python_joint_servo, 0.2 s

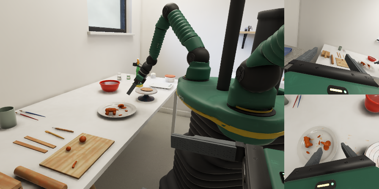R joints 64 37 3 124 105 22 33, 368 -542 122, 53 -15 -84, -28 -96 0, 75. L joints 80 45 10 106 69 89 34, 406 459 323, 82 -56 -7, -56 -83 7, 110. Torso joints 658. Base. Camera 477 659 496, -15 -94 -31, -99 15 2
right.servo_j([1.114, 0.651, 0.057, 2.165, 1.831, 0.379, 0.584])
right.gripper.move(0.075)
left.servo_j([1.402, 0.787, 0.174, 1.843, 1.209, 1.559, 0.597])
left.gripper.move(0.110)
torso.move(0.658)
base.move(0.000, 0.000, 0.000)

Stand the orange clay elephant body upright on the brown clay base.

right.servo_j([1.026, 0.702, 0.050, 2.197, 2.035, 0.477, 0.339])
right.gripper.move(0.067)
left.servo_j([1.402, 0.788, 0.174, 1.842, 1.209, 1.559, 0.597])
